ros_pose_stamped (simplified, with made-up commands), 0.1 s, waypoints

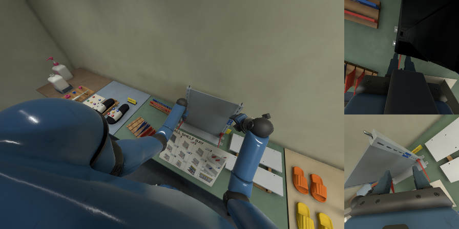R 602 -108 380, 62 19 -76, -30 -84 -46, 58. L 639 234 145, 17 0 -99, 0 -100 0, 20. Base. Camera 96 35 926, 54 30 -78, 48 -88 0
right_pose: {position: {x: 0.6017, y: -0.1080, z: 0.3797}, orientation: {x: -0.911, y: 0.224, z: -0.298, w: 0.177}}
right_gripper: {position: 0.0580}
left_pose: {position: {x: 0.6389, y: 0.2341, z: 0.1447}, orientation: {x: -0.996, y: 0.001, z: -0.086, w: 0.002}}
left_gripper: {position: 0.0205}
base: {forward: 0.0000, left: 0.0000, turn_left: 0.000}

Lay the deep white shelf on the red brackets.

right_pose: {position: {x: 0.6047, y: -0.1786, z: 0.3064}, orientation: {x: -0.872, y: 0.351, z: -0.283, w: 0.190}}
left_pose: {position: {x: 0.6389, y: 0.2353, z: 0.1460}, orientation: {x: -0.996, y: 0.001, z: -0.088, w: 0.000}}
base: {forward: 0.0005, left: -0.0003, turn_left: 0.000}
